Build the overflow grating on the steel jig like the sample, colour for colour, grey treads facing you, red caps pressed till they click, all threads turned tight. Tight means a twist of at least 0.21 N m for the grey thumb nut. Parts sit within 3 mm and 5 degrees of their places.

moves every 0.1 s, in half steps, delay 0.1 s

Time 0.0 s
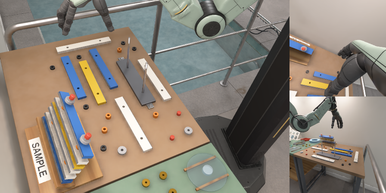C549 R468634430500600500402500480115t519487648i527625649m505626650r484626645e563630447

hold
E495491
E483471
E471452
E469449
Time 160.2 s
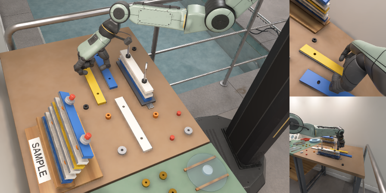C549 R466700447502600498410501457029t522523629i522589630m508553589r487548580e575631459

R493514482
R499504494
hold
R500500500
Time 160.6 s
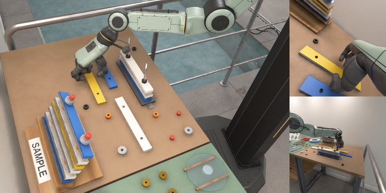C549 R464703443500600500409500457029t522523629i522589630m508553589r487548580e574630456

hold
hold
R500510500
R500520500
R496522499
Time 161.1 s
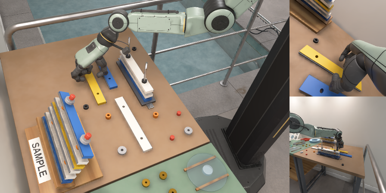C549 R464705443500600500410500457029t522523629i522589630m508553589r487548580e574630456

R491520496
R487514493
R485508493502500500500
R491510494
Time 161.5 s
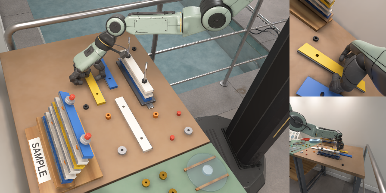C549 R462708443500600500410500457029t522523629i522589630m508553589r487548580e570628456

R495510497500500500500
R498506500
R500504500t501501500i500501501
hold
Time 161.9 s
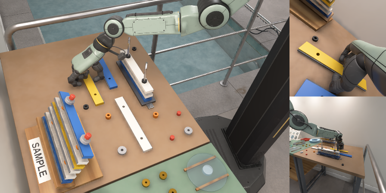C549 R461709442500600500410500457028t522523629i522588629m508553589r487548580e568627456

Ri500501502
Rt500502500i500500501
Rt500505500i500496501
Rt500505500i500496501
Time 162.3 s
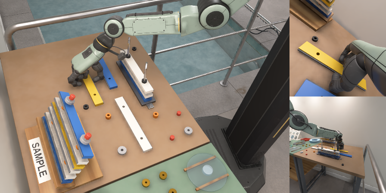C549 R461709442500600500410499457026t522525629i522588630m508553589r487548580e568627456

Rt500504500i500496501
Rt500503500i501496501
Ri501496501
Rt500502500i501496501
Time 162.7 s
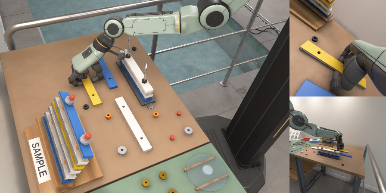C549 R460709442499600500410499457019t522530629i523583630m508553589r487548580e568627456

Rt500498500i499500500
Rt500501499i500498499m500500499r500500499
Rt500504498i500496498m500500496r500500496
hold
Rt501505499i501495499m500500496r500500496
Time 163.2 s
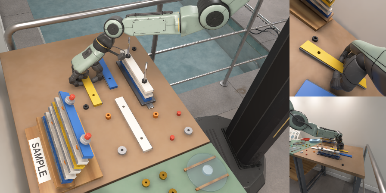C549 R460709442500600500410500457017t522531628i523581629m508553586r487549577e568627456

Rm500500496r500500497
Ri501494499m500500496r500500497
Rt500505499m500500496r500501497
R502502500m500500496r500501497
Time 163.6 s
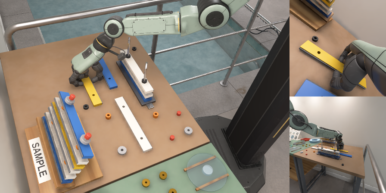C549 R461709442500600500410500457016t523531628i523581629m508553581r487549573e568627456

R504494501
R506480501m500500497r500501497
R516456503
R528438504m500501498r500501498
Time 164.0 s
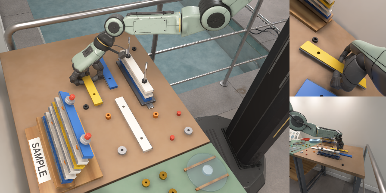C549 R461706442500600500410500457016t523531629i523580630m508553577r487550569e569628456

R540430506
R544428507r500501499
R548426506
R554422507
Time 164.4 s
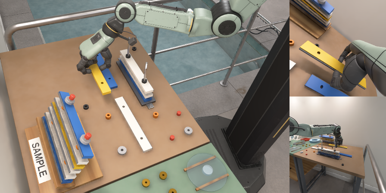C549 R470691443499600500409499458017t523531629i523580630m508554576r487551568e581634456

R560418508
R569416510
R577416512
R587426512
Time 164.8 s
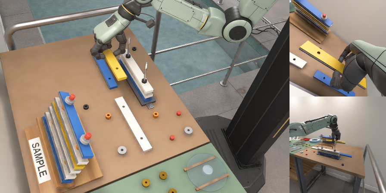C549 R484673445499600500409499458017t523531629i523580630m508554576r487551568e592638456

R593442513
R585466511
R571488510501498496500
R545504507
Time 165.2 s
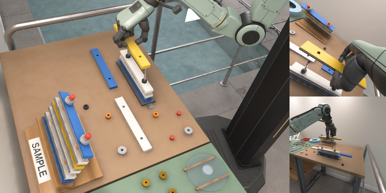C549 R503662448499600500409499458017t523531629i523580630m508554576r487551568e605642456

R522510504
hold
R502502500
hold
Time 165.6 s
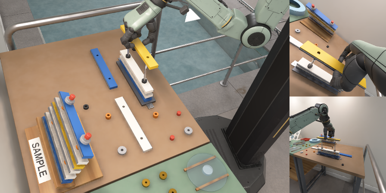C549 R508663449500600500410500457017t523531629i523580630m508554576r487551568e610643455

hold
hold
hold
R498502500
R498506502500502500500
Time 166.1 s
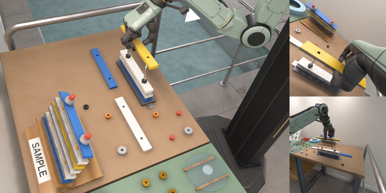C549 R508663449500600500410500457017t523531629i523580630m508554576r487551568e610643455

R500512502
R500516500500502500500
R500516500
R500514500
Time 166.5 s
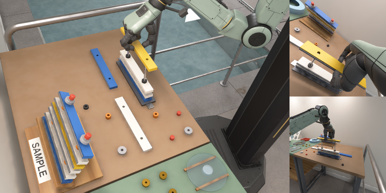C549 R508666449500600500409500458017t523531629i523580630m508554576r487551568e611643455

R500512500
R500508500
hold
hold
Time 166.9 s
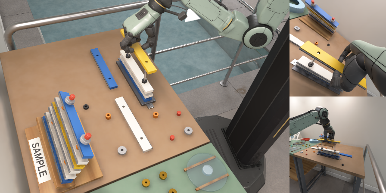C549 R508669449500600500409500458017t523531629i523580630m508554576r487551568e612643455

hold
R500506500
R500514500
R502520500
R502522500
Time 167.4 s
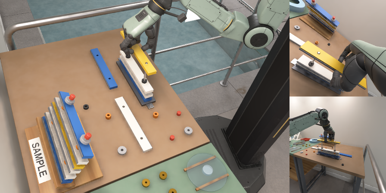C549 R508671449500600500409501458017t523531629i523580630m508554576r487551568e613643455

R500520500
R500514500
R500508500
R500502500
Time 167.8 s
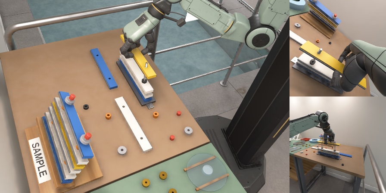C549 R508675449500600500409500458017t523531629i523580630m508554576r487551568e614643455

hold
hold
R500506500
R500514500
R500524500
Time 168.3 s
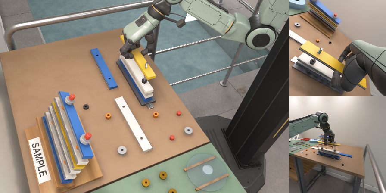C549 R508676449500600500409500458017t523531629i523580630m508554576r487551568e614643455

R500532500
R500534500
R500532500
R500530500
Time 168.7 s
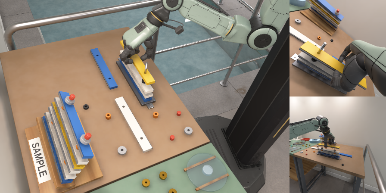C549 R508683449500600500409501458017t523531629i523580630m508554576r487551568e616643454

R500528500
R500522500
R500514500
R500506500
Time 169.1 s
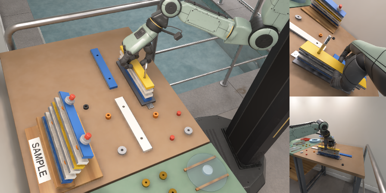C549 R508689449500600500409501458017t523531629i523580630m508554576r487551568e617643454

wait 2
Rt500502499i500497499
R500500500t500499500i500499500
Ri500501500
R500498500t500499500
R498492498498500500500t500499500i500501500
R495482495t500498500i500501500
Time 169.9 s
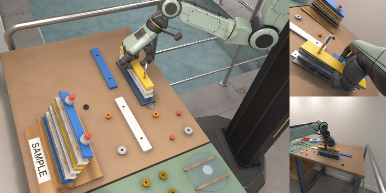C549 R508689449500600500409500458019t522530629i523582630m508554576r487551568e617643454

R479472483494502499500t500494501i499505500m500500501r500500501
R459468469489504496500t500496500m500499506r500498505
R438478455483506493500m500500507r500499506
R420496441478508489500m500500507r500499506
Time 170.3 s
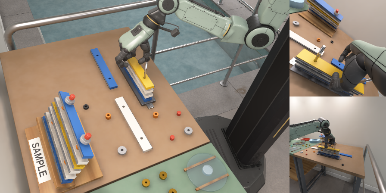C549 R505684446501600497409500459024t522526629i522585630m508554577r487551568e612643455

R415520436475510491500m500500507r500499506
R415540436477510493500m500499506r500499505
R424550442481510494500r500499504
R431552447482510496500
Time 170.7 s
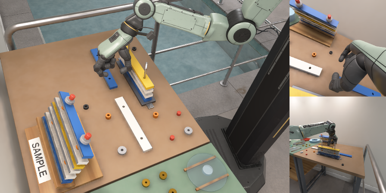C549 R485687431509597479406501466026t522525629i522587630m508553587r487549577e593639454

R439550451486508499500m500500501
R444546454490508500500
R450544457490508500500
R458536465492508500500
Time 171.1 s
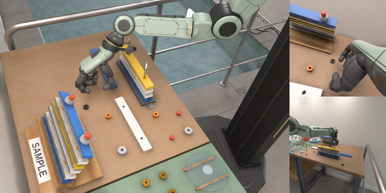C549 R471698419511594468404501471026t522525629i522587630m508552589r487549579e578632452

R470524476
R486512487
R496504497500502502500
hold
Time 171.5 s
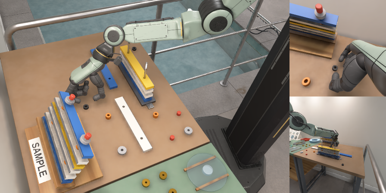C549 R464703413510593464403501474026t522525629i522587630m508552589r487549579e569627450

hold
hold
R497508493t500503500i500498500
R496514489t500505500i501495500
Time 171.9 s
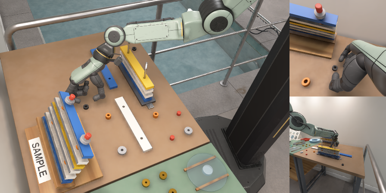C549 R464703413510593463403500475026t522525629i522587630m508552589r487549579e569628450

R495522487t500505500
R494526489t500500499i500499500
R497522493t500501499i500498499m500500499r500500499
R498516498t500498500i500499500m499500500r500500501
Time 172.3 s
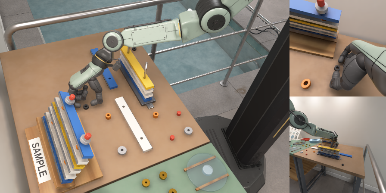C549 R464707411510593463403500475019t522530629i523582630m508552589r487549579e566625449

Rt500502500
Ri500499500r500500501
Rt500504499i501496499m500500497r500500497
Rt500505499i501494499m501500496
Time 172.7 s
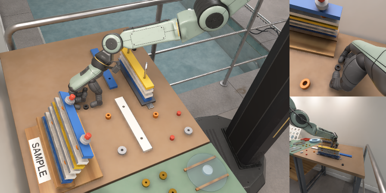C549 R463709410510593463403500475018t523530628i523581630m507552589r487549580e564624449

Rr500500496
Rt499503500m500500496r500500496
Rt499503500i500498500m500500496
Rm500500496r500500497
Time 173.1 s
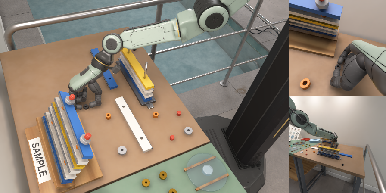C549 R463710410510593464403500475011t523535627i524576629m508552585r487549575e564624449

Rt500502500i500498500m500500496r500501497
Rt500502500i500498500m500500496r500501497
Rr500501497
Rt499502500i500498500m500501498r500501498
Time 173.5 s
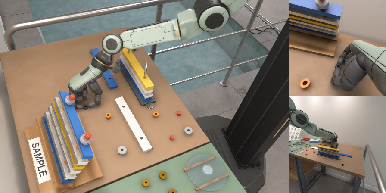C549 R463710410510593464403500475007t523537627i524574629m508553579r487549571e564624449

Rr500501498
Ri500498500
Rt500502501i500498500
Rt500502500
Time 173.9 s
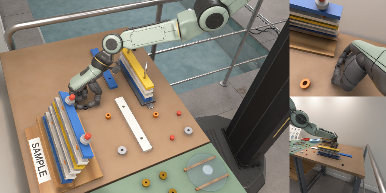C549 R463710410509593464403500475006t523538627i524573629m508553577r487551569e564624449

Ri500497499
Rt500503500
hold
hold
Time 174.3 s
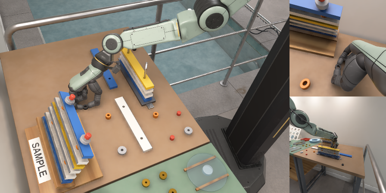C549 R463709410509593464403500475006t523538627i524573630m508553577r487551569e564624449

R502494500
R506482501
R515466505m500500501r500500501
R525452509500498500500i500498500m500500502r500500502
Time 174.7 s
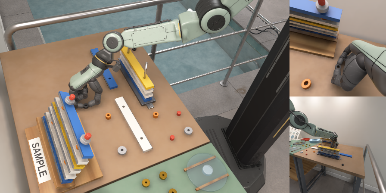C549 R464707411510593464403500475006t522538628i524573630m508553577r487551569e566625449

R536444513t500502499m500500503
R543440517500496500500r500499502
R549440520t500503499i500497499
R553436523498496498500m500500499r499500500
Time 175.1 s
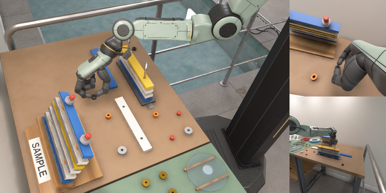C549 R472694414509593464404499473004t522539628i524572630m508553580r487550571e579633451

R558430526498494498500r500501499
R563424529498494498500m500500498r500501498
R571422533498494498500i500496499
R577422532500492498500
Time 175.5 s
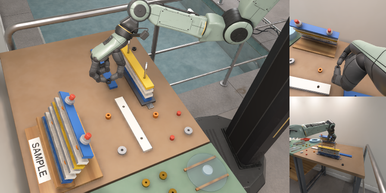C549 R485678420510593464404499471004t522539628i524572630m508553579r486551570e591638453

R581426533500490498500
R585440534500486498500
R589460532499484496500
R580482526499486496500
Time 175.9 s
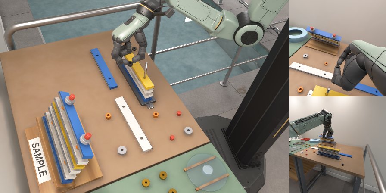C549 R504664427512593465407498464004t522539628i524571631m508553578r486551569e603641455

R562504519501488496500
R537516510500492498500
R515516505498496498500
R504510501i501497498
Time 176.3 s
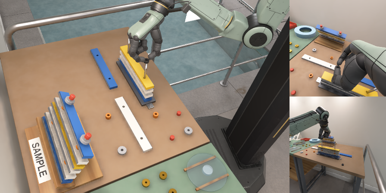C549 R516665431515593466409499458004t522539628i524571631m508553578r486551569e612643455

R502506500500498498500t500502499i500498498m500500501r500500501
Rm500500502r500499502
Rm500499503r500499503
Ri500498499
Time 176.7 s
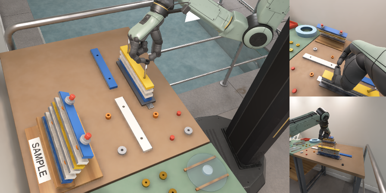C549 R516666431516593466410500457004t522539628i524571630m508553579r486550571e612643455

hold
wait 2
R496502497
R495504497
R496506499
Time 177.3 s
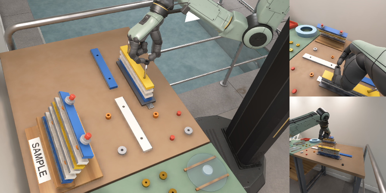C549 R515666430516593466410500457004t522539628i524571630m508552581r486550572e612643455

R496512499
R496522497
R498534498m500500501
R498552500t501504499i500499500
